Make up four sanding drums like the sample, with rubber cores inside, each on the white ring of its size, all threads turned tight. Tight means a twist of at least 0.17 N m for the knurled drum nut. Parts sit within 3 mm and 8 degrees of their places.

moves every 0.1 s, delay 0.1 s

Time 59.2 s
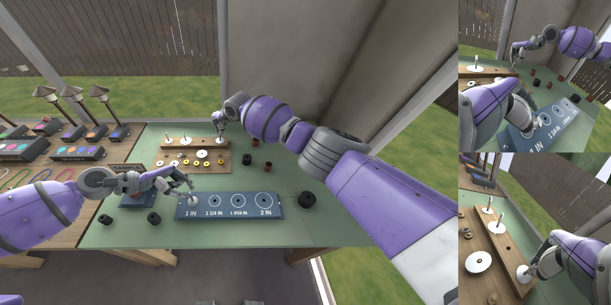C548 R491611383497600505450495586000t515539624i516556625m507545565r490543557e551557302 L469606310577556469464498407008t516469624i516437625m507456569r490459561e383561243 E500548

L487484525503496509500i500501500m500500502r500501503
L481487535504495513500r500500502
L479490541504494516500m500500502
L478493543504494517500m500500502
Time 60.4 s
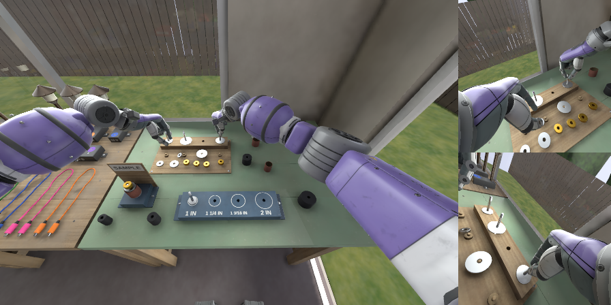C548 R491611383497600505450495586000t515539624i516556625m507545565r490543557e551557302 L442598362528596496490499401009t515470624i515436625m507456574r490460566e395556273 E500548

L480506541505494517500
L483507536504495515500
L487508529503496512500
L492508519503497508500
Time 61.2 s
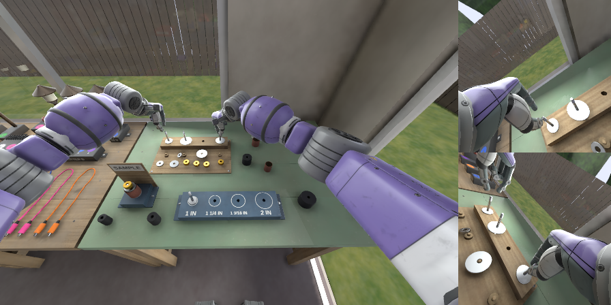C548 R491611383497600505450495586000t515539624i516556625m507545565r490543557e551557302 L430602383500600505500505400009t515470624i515436625m507456574r490460566e406556285 E500548

hold
R500495500
R500490500
R500486500
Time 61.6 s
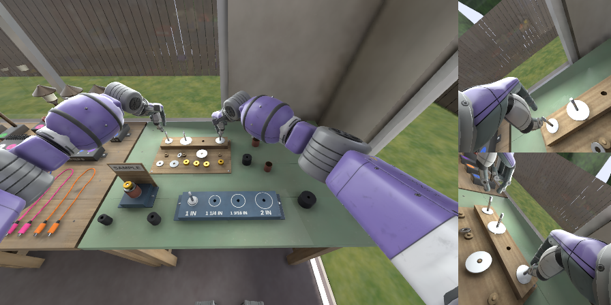C548 R491610383497600505450495586000t515539624i516556625m507545565r490543557e552556302 L430602383500600505500505400009t515470624i515436625m507456574r490460566e406556285 E500548

R500484499
R501484494
R504487488
R507490476
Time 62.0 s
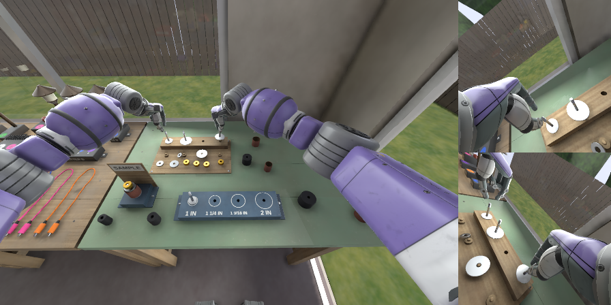C548 R491603381497600505450494586000t515539624i516556625m507545565r490543557e557555302 L430602383500600505500505400009t515470624i515436625m507456574r490460566e406556285 E500548

R509493464
R511495456e539506489
R512496451e539505487
R513498449e536506485
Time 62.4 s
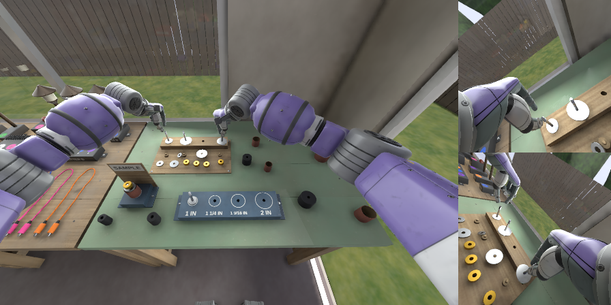C548 R495601368497600505450494586000t515539624i516556625m507545565r490543557e569557299 L430602383500600505500505400009t515470624i515436625m507456574r490460566e406556285 E500548

R513499449e532507484
R512500450e528506484
R512501450e526505484
R512501449
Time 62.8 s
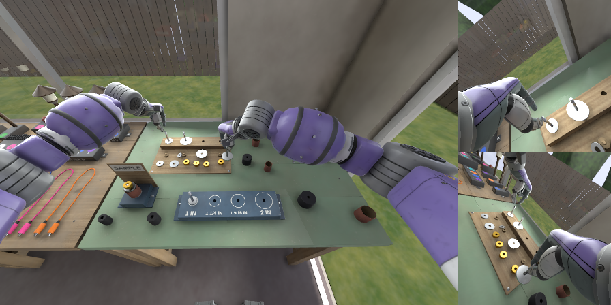C548 R501600343497600505450494586000t515539624i516556625m507545565r490543557e586560291 L430602383500600505500505400009t515470624i515436625m507456574r490460566e406556285 E500548

R512502449
R512503452
R512505453
R509505461e514504486
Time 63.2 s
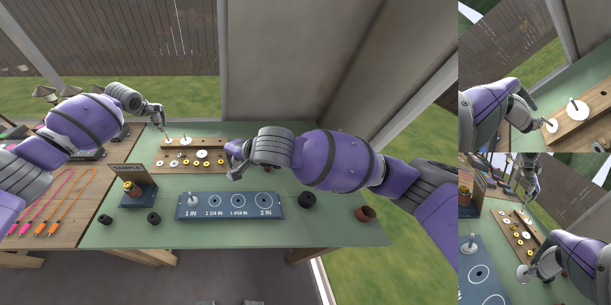C548 R506601324497600505450494586000t515539624i516556625m507545565r490543557e593563284 L430602383500600505500505400009t515470624i515436625m507456574r490460566e406556285 E500548

R507506469e510503489
R505506480e506503492
R503506489
R500503496
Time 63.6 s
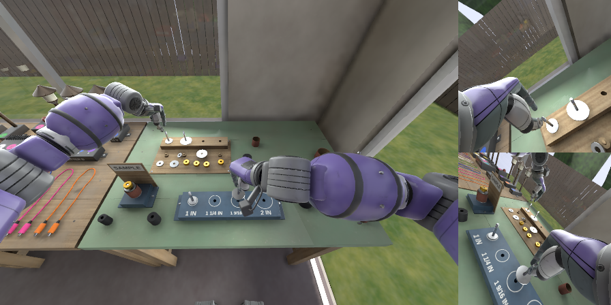C548 R509603310497600505450494587000t515539624i516556625m507545565r490543557e598565279 L430602383500600505500505400009t515470624i515436625m507456574r490460566e406556285 E500548

R500501499
hold
hold
hold
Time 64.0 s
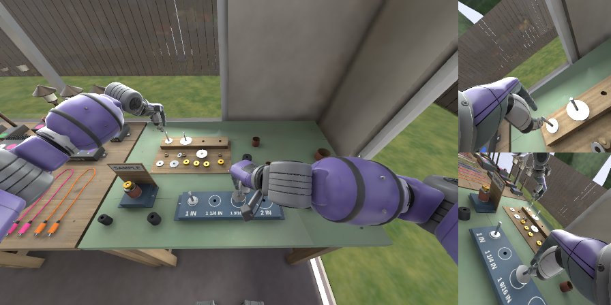C548 R509604309497600505450495586000t515539624i516556625m507545565r490543557e598565278 L430602383500600505500505400009t515470624i515436625m507456574r490460566e406556285 E500548

R500501500
R500502500 L500502500
R500503500 L501504499
R500503500 L501505499
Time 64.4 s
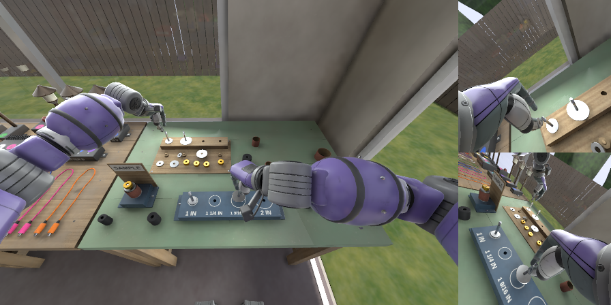C548 R509604309497600505450495586000t515539624i516556625m507545565r490543557e598565278 L430603383500600505500505400009t515470624i515436625m507456574r490460566e406557285 E500548

R500503500 L500505500
L500505500
R500501500 L500505500
R500502500 L500505500
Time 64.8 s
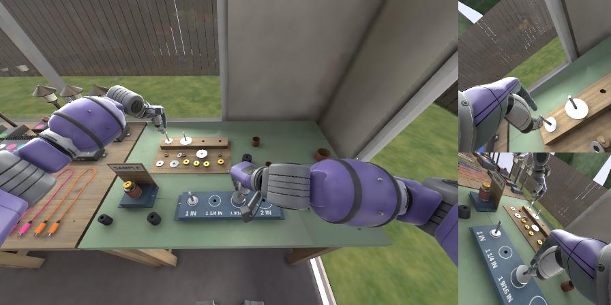C548 R509606309497600504450495586000t515539624i516556625m507545565r490543557e598566278 L431605383500600505500505400009t515470624i515436625m507456574r490460566e406557285 E500548

L500505500
R500501500 L500505500
R500501500 L500505500
R500502500 L500505500
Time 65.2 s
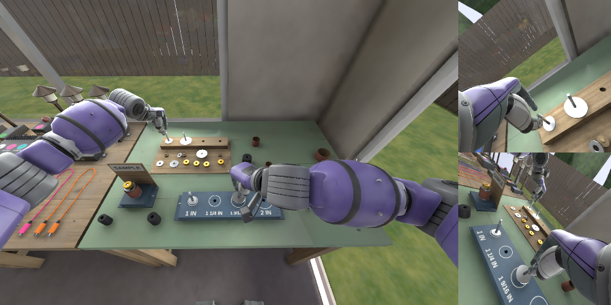C548 R509606309497600505450495586000t515539624i516556625m507545565r490543557e598566278 L431607383500600505500505400009t515470624i515436625m507456574r490460566e407558285 E500548

R500503500 L500505500
R500503500 L500505500
R500504500 L500505500
R500505500 L499505500
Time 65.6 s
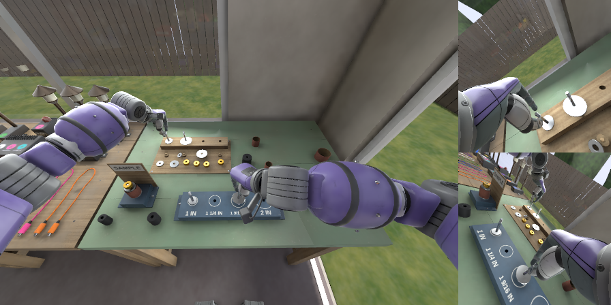C548 R509608309497600505450495586000t515539624i516556625m507545565r490543557e598567277 L431610383500600505500505400009t515470624i515436625m507456574r490460566e407559285 E500548

R500505500 L499504500
R500504500 L500503500
R500504500 Lt500496500i500504500e499497501
R500505500
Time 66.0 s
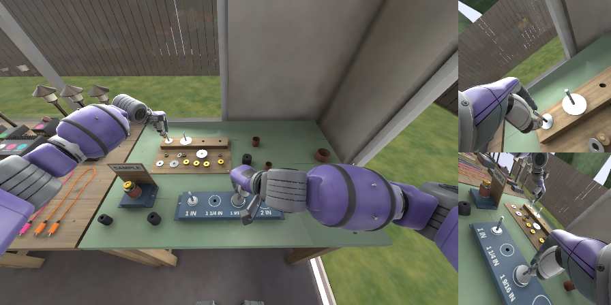C548 R509610309497600505450495586000t515539624i516556625m507545565r490543557e598568276 L431611383500600505500505400009t515470624i515436625m507456574r490460566e407559285 E500548

R500504500 Lt500496500i500504500
R500499500 L500500500t500496500i501504500
R500498500 Lt500496500i501504500
Lt500496500i501504500
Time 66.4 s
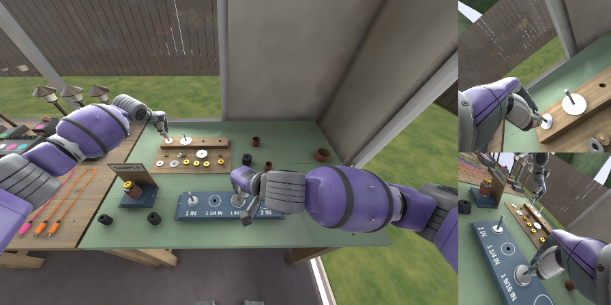C548 R509610309497600504450495586000t515539624i516556625m507545565r490543557e598568276 L431611383500600505500505400001t515465624i516442625m507456574r490460566e407559285 E500548

Lt500496500i500504500
Lt500499499i500501499
Lt500496498i500504498m500500499r500500498
Rt500507498 Lt501495498i501505498m500500497r500500497
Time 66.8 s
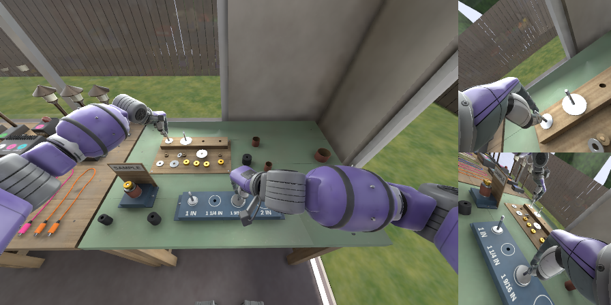C548 R509610309497600505450495586000t515539624i516555625m507545564r490543557e598568276 L431611383500600505500505400000t515463625i516443626m507456574r490460566e407559285 E500548

Rt499503499i500501501m500499502 Lt501493498i501506498
Rt499488502i499517503m499498517r500499501 Lt500494498m500500497r500500497
Rt499472503i503536502m498516547r500498504 Lm500500497r500500497
Rt500458501i505537501m497547556r500499505 Lm500500497
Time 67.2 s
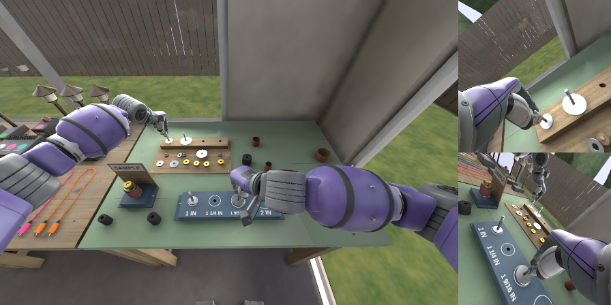C548 R509610309497600505450495586000t515538625i516559626m506543569r490543557e598568276 L431611383500600505500505400000t515463624i516444625m507456571r490459563e407559285 E500548

Rt501462497i504526498m500561540r500499506 Lm500500497r500500497
Rt501474496i505517497m502548515r500499506
Rt500487497i504512497m502520501 Lm500500497r500499498
Rm501507499
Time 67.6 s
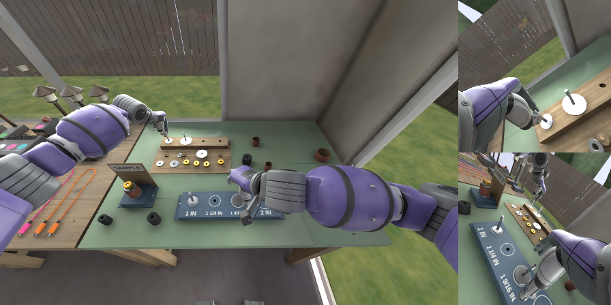C548 R509610309497600505450495586096t515491624i522601626m506602626r490540565e598568276 L431611383500600505500505400000t515463624i516444625m507456567r490459559e407559285 E500548

Ri501503499
R500499500 L500497500
R500496500m500501500 L500492500
R500492500 L500487500
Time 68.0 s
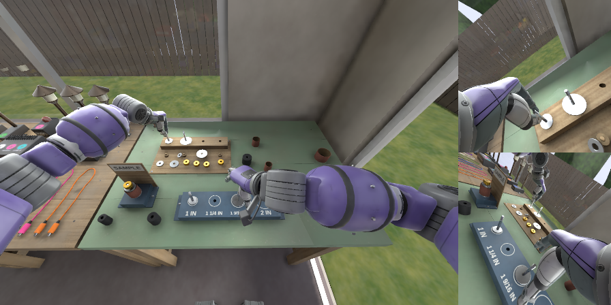C548 R509610309497600504450495586096t515488623i524606624m506606625r490540566e598568276 L431610383500600505500505400000t515463624i516444625m507456565r490458558e407558285 E500548

R500488500i500499500m500499500 L500484500
R500487501t500505501i500494501m500493500 L503484496500502500500
R501488502t500511501i500489501m500487500 L508486491500504500500
R502492507499498499500t500511501i500486501m500487500 L515490481500508500500
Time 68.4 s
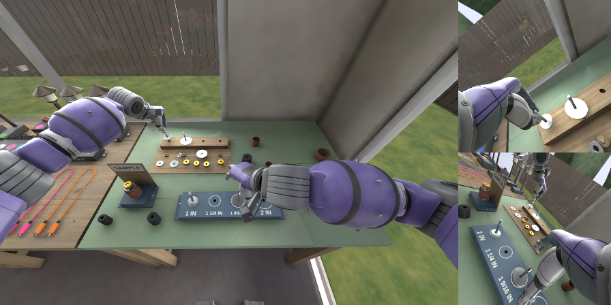C548 R509605309497600505450495586096t515491624i524602625m506602625r490540566e598566278 L432604381500600505498505400000t515463624i516444625m507456565r490458558e405556284 E500548

R503496513499497499500t500513500i500488500m500487500 L523492471500512500500
R504500520500496500500t500512500i500489500m500488500 L529494463499515500500
R506503524500495500500t500512500i500491500m500494500 L532496460499516500500
R507505529499494499500t500506500i500495500m500495500 L534497458500517500500e485497484
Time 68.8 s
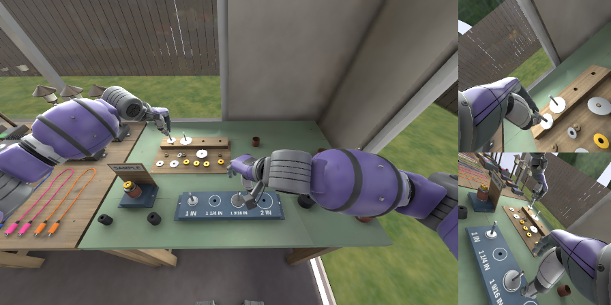C548 R510604315498600504447496584067t515505624i524587625m506587625r490540566e599563279 L440601371500600505483505402000t515463624i516444625m507456565r490458558e399556279 E500548

R508507532499494499500t500504500i500497500m500497500 L534498457499518499500
R508509534500493500500t500502500r500500499 L534499457499518499500
R508509534500493500500t500506500i500497500m500496500r500500497 L534500457499518499500
R508510533500493500500t500501500i500499500m500499500r500501500e496492508 L535500457499518500500
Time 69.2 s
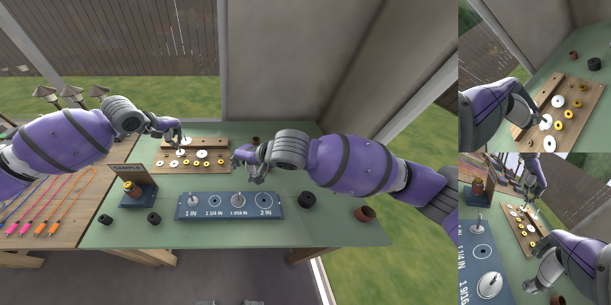C548 R514607330498600502438497578054t515512624i524581626m506582625r490540566e600560281 L457600350502600505455505411000t515463624i516444625m507456565r490458558e393556271 E500548

R507510533499493500500r500500501 L535500458499518500500
R507510531499493499500 L533501459499518500500
R508510531500494499500 L534502458499518499500
R507510528500495500500 L534503458500517499500
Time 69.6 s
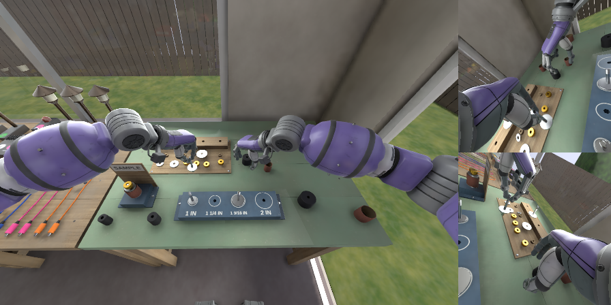C548 R517611344499600500430499571052t515513624i524580626m506581625r490540566e596557285 L471600332502600504433504426000t515463624i516444625m507456565r490458558e392557269 E500548

R506509525500495500500 L533504459500517500500
R505507519500495499500 L528504465499515500500e505504505
R504505516 L524504470499513500500
R503504511500498500500 L517505479500509499500
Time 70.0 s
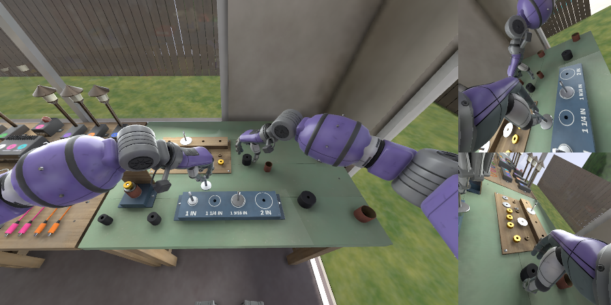C548 R519615353499600500425500566052t515513624i524580626m506581625r490540566e592558288 L483602316503600503419504442000t515463624i516444625m507456565r490458558e394559270 E500548

R501502507 L510506487499505499500
R500501504 L506504493499503500500
hold
hold
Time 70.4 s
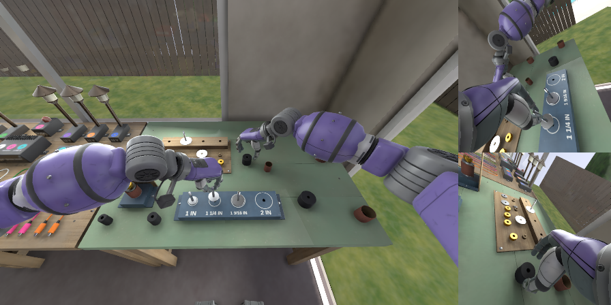C548 R520616357500600500424500565052t515513624i524580626m506581625r490540566e590558289 L489604310504600502414504450000t515463624i516444625m507456565r490458558e396562271 E500548

hold
hold
R501501499
R501502499500499499500 L499502500
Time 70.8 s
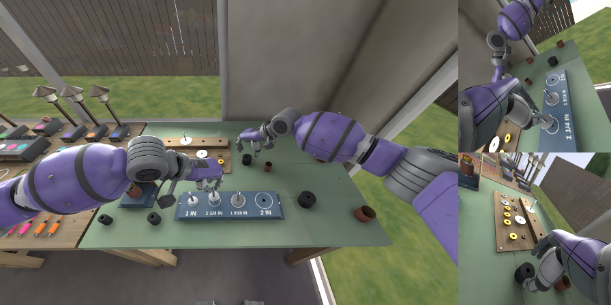C548 R520616357499600500424500565052t515513624i524580626m506581625r490540566e590558289 L489604310504600502413504450000t515463624i516444625m507456565r490458558e396562271 E500548

R501503499 L499503500
R501504499 L500504500
R501505499 L500503501
R500505500 L500502501
